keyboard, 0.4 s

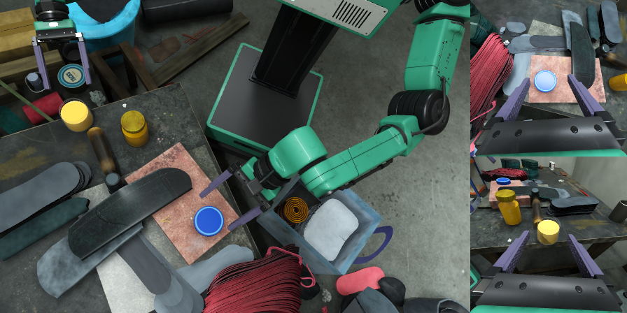R -271 754 421, 22 41 -88, -97 0 -24, 80. L 89 694 119, -52 78 -34, -69 -15 71, 79. Camera 832, 16 93 32, 98 -17 0

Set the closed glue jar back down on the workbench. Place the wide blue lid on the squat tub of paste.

R> d1 f5 s4 L> f4 l1
